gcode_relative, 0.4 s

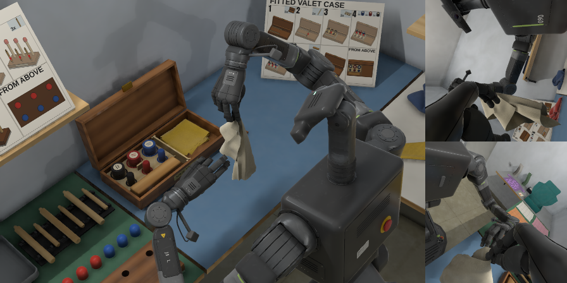R 387 -23 352, 0 0 -100, -34 94 0, 0, tips 14 48 124, 26 47 125, 7 51 128, -10 43 56, -22 41 51. L 382 63 222, 30 -90 -32, 49 43 -76, 56, tips 15 -11 124, 23 -82 126, 6 -82 126, -10 -40 66, -22 -39 60. Base. Camera -484 926 1496, 51 -51 -69, -73 -68 -5

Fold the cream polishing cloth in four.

T1 G91 G1 X0.0 Y-0.3 Z0.0 A0.0 B0.0 C0.0 S0.1
T2 G91 G1 X-14.2 Y-4.2 Z-9.1 A4.4 B-15.0 C-4.6 S55.2
